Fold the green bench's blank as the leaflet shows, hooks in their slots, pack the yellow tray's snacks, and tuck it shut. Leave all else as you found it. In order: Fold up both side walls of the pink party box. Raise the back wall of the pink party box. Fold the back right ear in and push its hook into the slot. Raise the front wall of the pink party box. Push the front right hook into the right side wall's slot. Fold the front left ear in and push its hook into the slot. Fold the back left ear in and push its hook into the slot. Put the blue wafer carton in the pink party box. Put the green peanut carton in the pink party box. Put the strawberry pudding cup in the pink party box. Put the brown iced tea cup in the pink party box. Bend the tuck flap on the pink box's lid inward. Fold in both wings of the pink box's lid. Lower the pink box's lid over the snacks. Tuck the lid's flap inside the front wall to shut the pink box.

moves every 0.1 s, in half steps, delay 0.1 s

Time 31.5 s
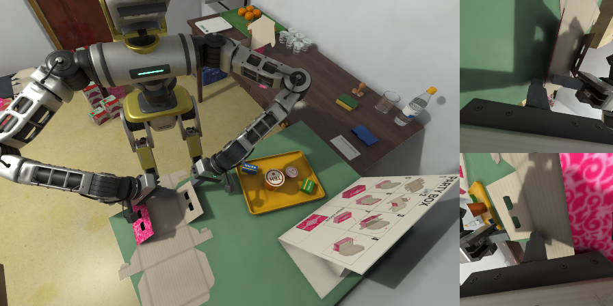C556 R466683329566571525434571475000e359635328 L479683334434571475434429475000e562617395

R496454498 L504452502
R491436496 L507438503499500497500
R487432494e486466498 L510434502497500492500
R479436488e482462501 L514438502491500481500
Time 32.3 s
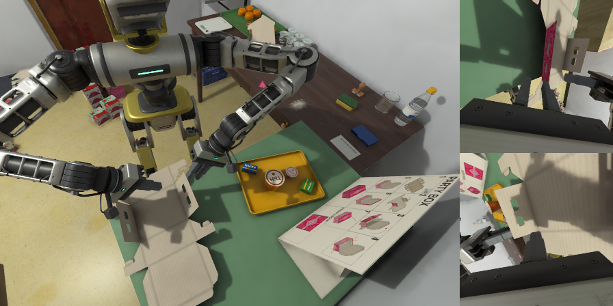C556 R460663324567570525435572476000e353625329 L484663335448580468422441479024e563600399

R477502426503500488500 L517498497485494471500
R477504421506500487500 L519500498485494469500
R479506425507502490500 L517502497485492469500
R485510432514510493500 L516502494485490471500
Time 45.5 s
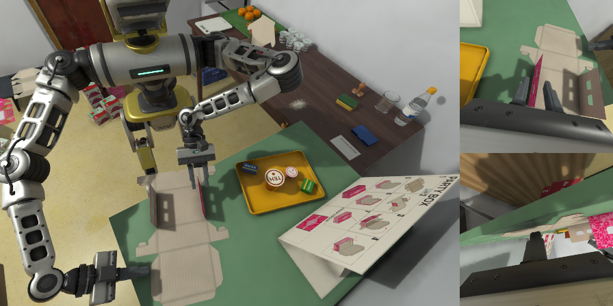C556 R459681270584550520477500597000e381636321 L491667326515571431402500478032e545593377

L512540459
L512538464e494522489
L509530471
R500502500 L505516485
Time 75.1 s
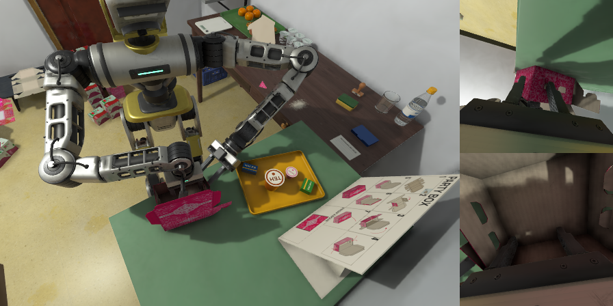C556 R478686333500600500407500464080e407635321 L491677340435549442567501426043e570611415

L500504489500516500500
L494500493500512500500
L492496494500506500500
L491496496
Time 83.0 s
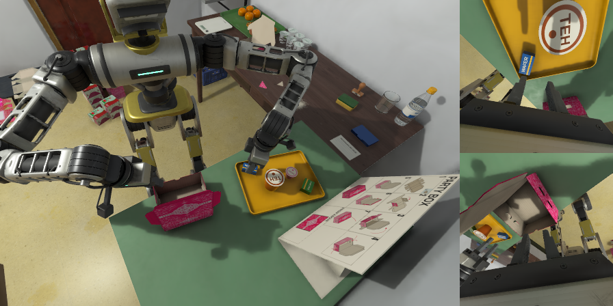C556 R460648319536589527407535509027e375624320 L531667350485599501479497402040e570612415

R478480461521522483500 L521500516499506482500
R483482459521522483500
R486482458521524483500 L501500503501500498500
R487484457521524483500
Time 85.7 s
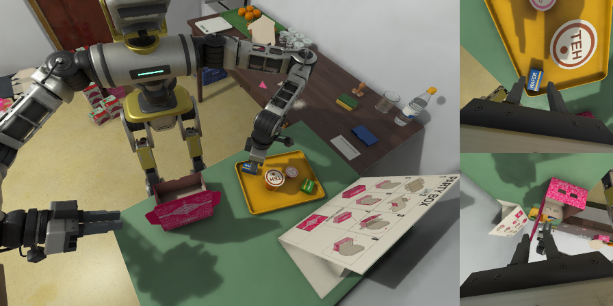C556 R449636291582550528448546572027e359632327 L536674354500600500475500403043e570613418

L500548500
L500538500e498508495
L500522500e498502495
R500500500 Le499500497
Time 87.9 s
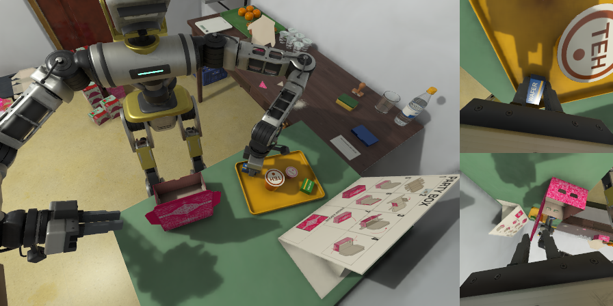C556 R449636291582550528448546572027e359632327 L536684354500600500474500403028e570616417

L500452500
L500428500
L498420499500502500500
L490434493500510500500
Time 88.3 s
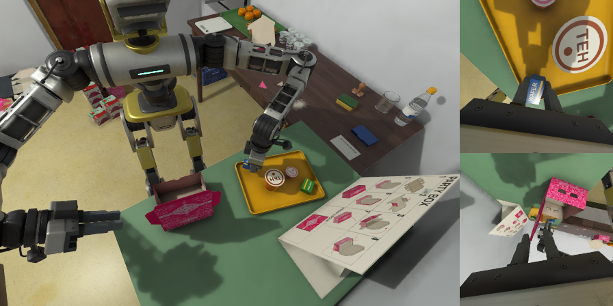C556 R449636291582550528448546572027e359632327 L536675354500600500474500403028e570614418

L483458488500522500500
L477478483500530500500e492486470
L472492480500534500500e493488468
L470496480500536500500
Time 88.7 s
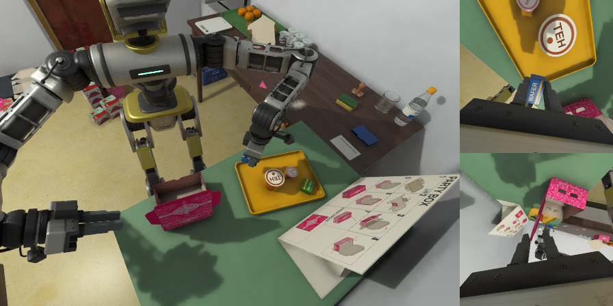C556 R449636291582550528448546572027e359632327 L533664352500600500461500408028e569610414

L470498480500536500500
L472498480500536500500
L472496480500536500500
L470496480500536500500
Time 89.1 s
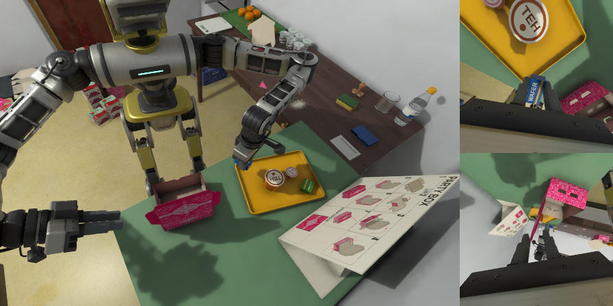C556 R449636291582550528448546572027e359632327 L526663347500600500437500422028e567609407

L468498479500536500500
L464498477500536500500
L460496477500536500500
L447496472500536500500
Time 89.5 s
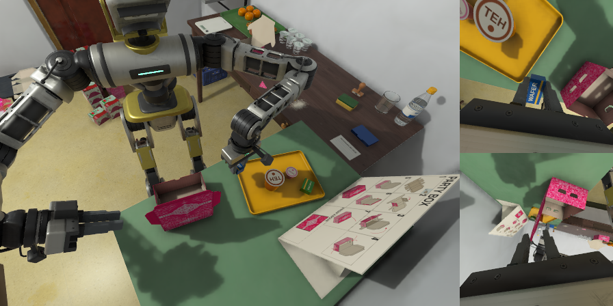C556 R449636291582550528448546572027e359632327 L519663343500600500418500443028e564609399

L434496466500534500500e464488440
R500500500 L420498464500522500500
L409498463499510502500
L403500462499504502500
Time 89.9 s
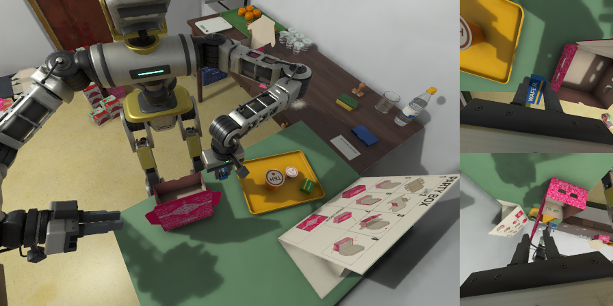C556 R449636291582550528448546572027e359632327 L505662336501600501407501463028e556607386

L403500462
L404500465
L406500466
L416504468e428494454
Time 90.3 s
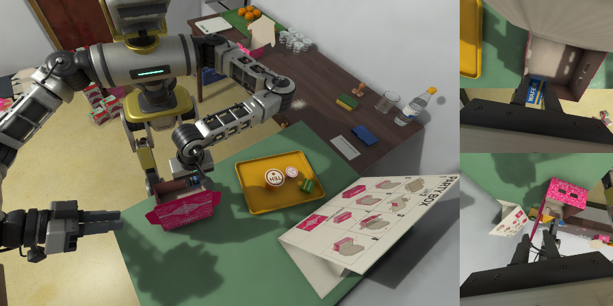C556 R449636291582550528448546572027e359632327 L483662328500600501406500465028e541608371

L429510472
L457526483
L481546494
L495560498
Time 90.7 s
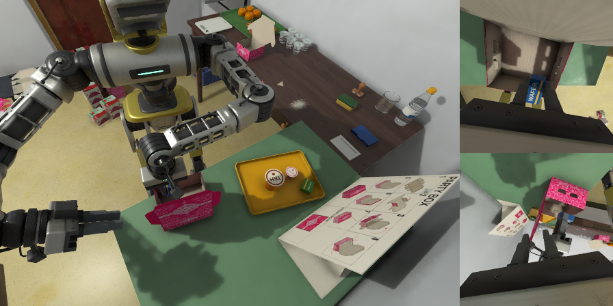C556 R449636291582550528448546572027e359632327 L468665322500600501406500465028e528608363

L498566499
L500564500
L502554501
L502538501
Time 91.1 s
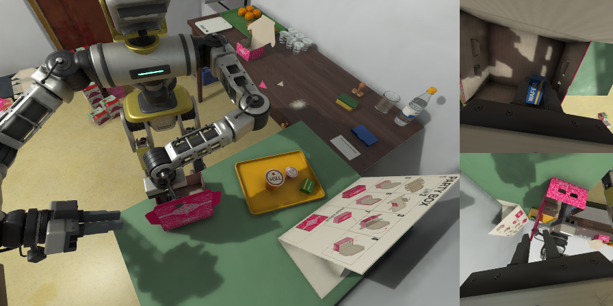C556 R449636291582550528448546572027e359632327 L467679322500600500406500465028e527616362

L500524500
L500514500
hold
hold
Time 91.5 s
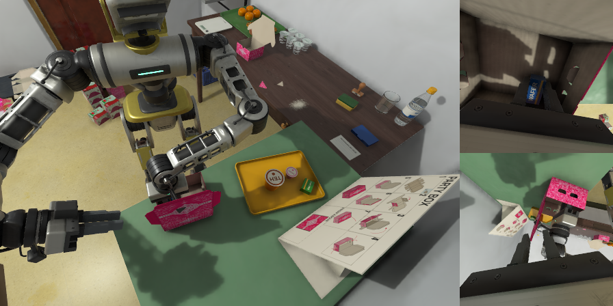C556 R449636291582550528448546572027e359632327 L468685322500600500406500465028e527619362

L500500500500500500509
hold
hold
hold
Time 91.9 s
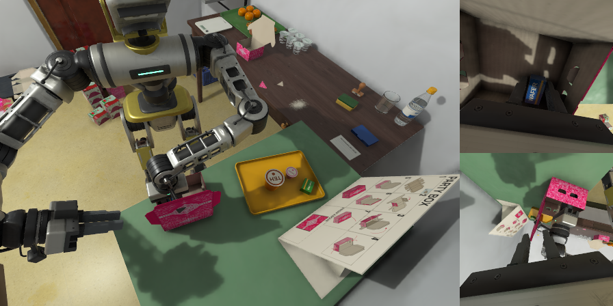C556 R449636291582550528448546572027e359632327 L468685322500600500406500465037e527619362

L500500500
hold
L500488500
L500468500e499474497
L500442500e503460499
L500422500e504456502
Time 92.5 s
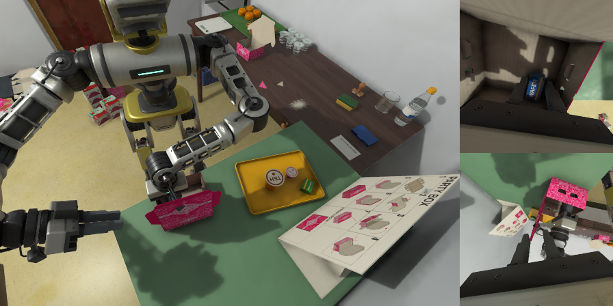C556 R449636291582550528448546572027e359632327 L468680322500600500406500465037e527617362

L504420502e504464502
L510438502e510468507
L525462507498500499500e523476513
L544480515495500498500e537492519
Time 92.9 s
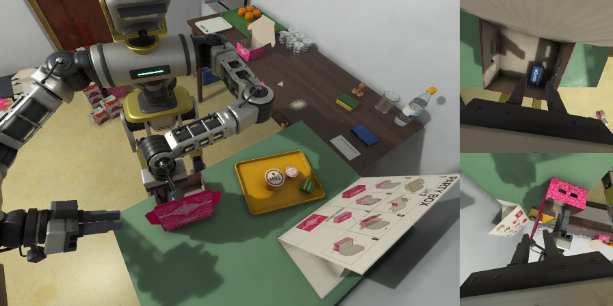C556 R449636291582550528448546572027e359632327 L469665322500600500406500465037e528608363

L565490521493500497514e556496532
L584498527493500497500e573494548
L596498530491500496500
L599496534491500496500
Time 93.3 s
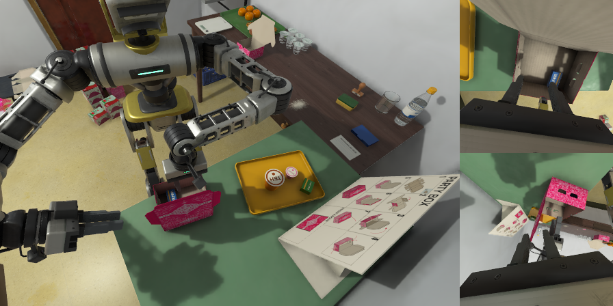C556 R449636291582550528448546572027e359632327 L482663326502600495406500465051e541607370

L600496532491500496500
L598496531491500496500
L599496528491506496500
L600498521492512499500e553500590
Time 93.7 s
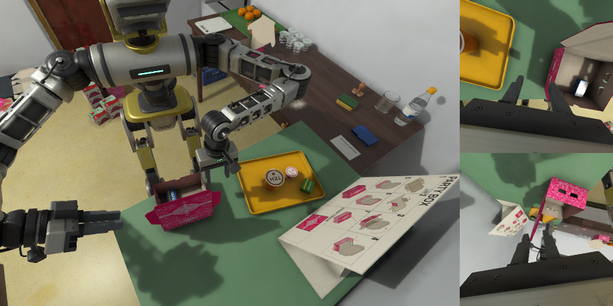C556 R449636291582550528448546572027e359632327 L507662334505599486406500466051e557607387

L601504515494518499500
L601506509494526499500
L602508507494532499500
L602508502492534499500
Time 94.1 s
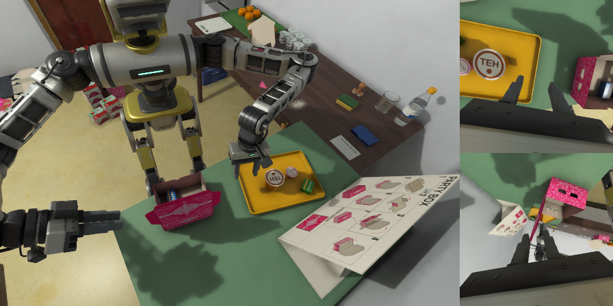C556 R449636291582550528448546572027e359632327 L526662337503598481402499478051e567609406

L600508502492536499500
L600506502494536499500
L602508502494536499500
L602508502494536499500
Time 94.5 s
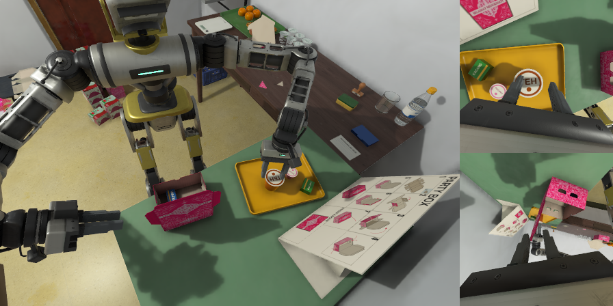C556 R449636291582550528448546572027e359632327 L551664338496597475400498508051e570612421

L600508502494536499500e502500521
Re503502499 L600508502494536499500
L593508503494534499500
L576506502494528499500
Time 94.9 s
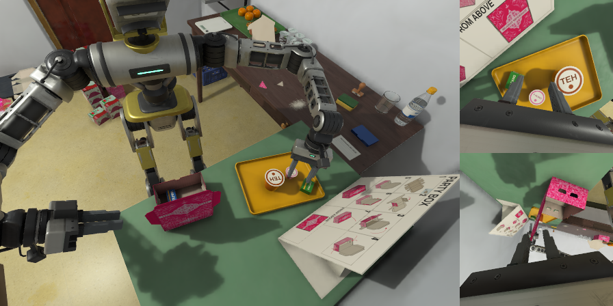C556 R449636291582550528448546572027e359631327 L574666339488595472406499534051e571613425

L555502501496520498500
L534504502498514499500e500496491
L518502499498508499500
L507500499
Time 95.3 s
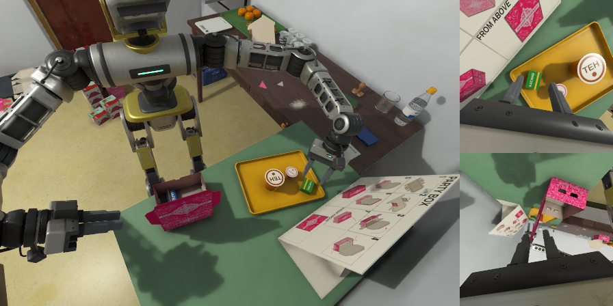C556 R449636291582550528448546572027e359632327 L584667339484595472412499547051e571614423

hold
hold
hold
L500524500500500500497
L500546500500500500496
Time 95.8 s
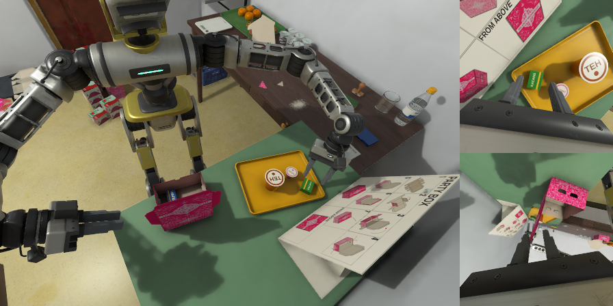C556 R449636291582550528448546572027e359632327 L585667339485595471412500547051e571614423

L498556499
L498554499
L500548500
L500538500
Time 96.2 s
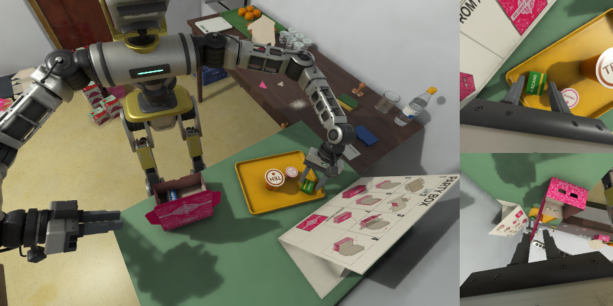C556 R449636291582550528448546572027e359632327 L585679339485595472412500547047e571617422

L500520500
L500506500500500500503
hold
L498500499500500500497
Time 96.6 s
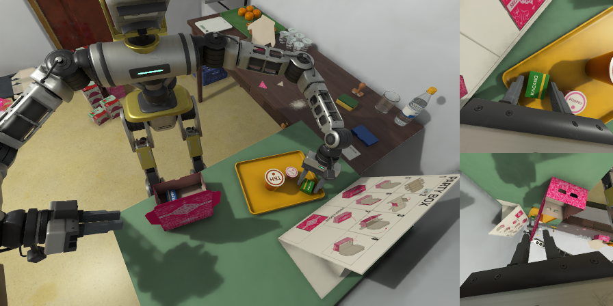C556 R449636291582550528448546572027e359632327 L585683339485595472412500547050e570619422

hold
L500500500500500500497
hold
L500500500500500500497
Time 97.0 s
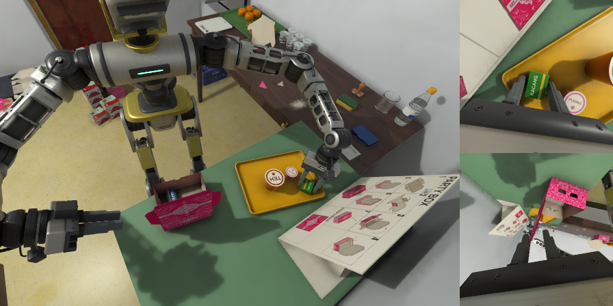C556 R449636291582550528448546572027e359632327 L585683339485595472412500547044e570619422

hold
L500498500500500500497
hold
L500500500500500500497
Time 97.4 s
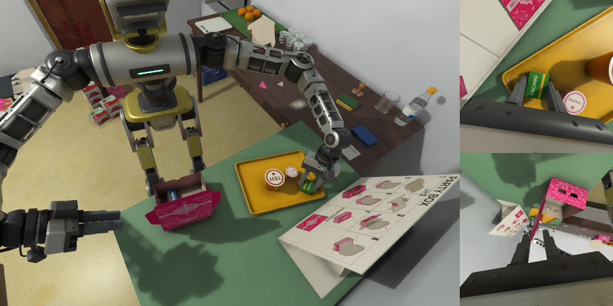C556 R449636291582550528448546572027e359632327 L585683339485595472412500547038e570619422

hold
L500500500500500500497
hold
hold
L500500500500500500496
L500500500500500500509
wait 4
L500476500
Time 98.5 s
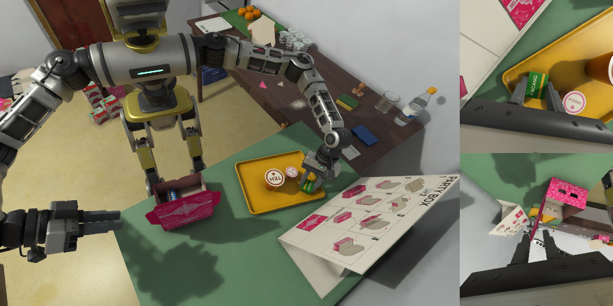C556 R449636291582550528448546572027e359632327 L585683339485595472412500547035e570619422

L500450500
L500426500
L497418501500498500500e504472506
L487436500500494500500
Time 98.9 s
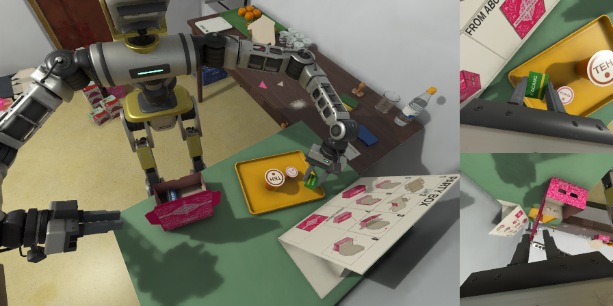C556 R449636291582550528448546572027e359632327 L585673339485595471412500547035e571616423

L470462498500490500500
L448482494500482500500
L426492493500474500500
L409496492500468500500
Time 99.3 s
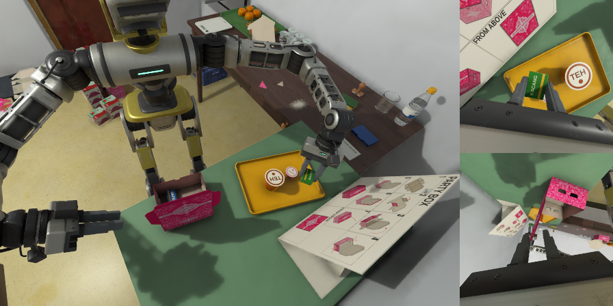C556 R449636291582550528448546572027e359632327 L576663338488595470407501537035e571613425

L399496489499464502500
L395496490499462502500e498492486
L395496490499462502500e497486472
L395496490502462501500e496488456
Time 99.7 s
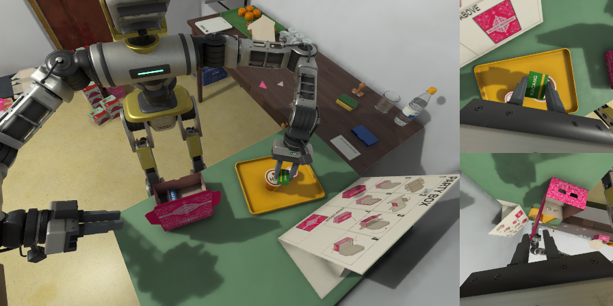C556 R449636291582550528448546572027e359632327 L554662336497594467401501511035e571612425

L396496492502462501500
L396496492499462502500
L397496490499462502500
L397498486501466503500
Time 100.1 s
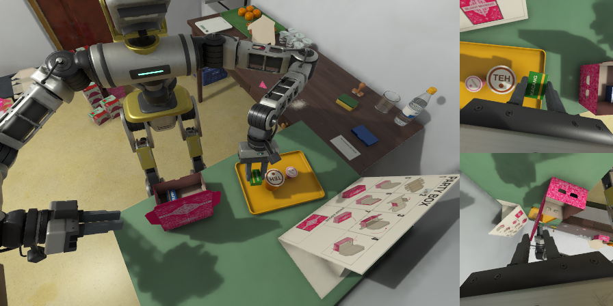C556 R449636291582550528448546572027e359632327 L531661334506594468401500483035e569610413

L398500478502472501500
L400500468500482500500e449488400
L403498458499490502500e440486405
L406498451
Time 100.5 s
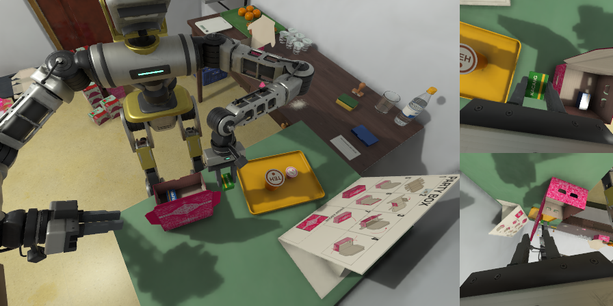C556 R449636291582550528448546572027e359632327 L508661328512595470406501466035e560608392

L407500449
L405502448
L408500447
L415500450
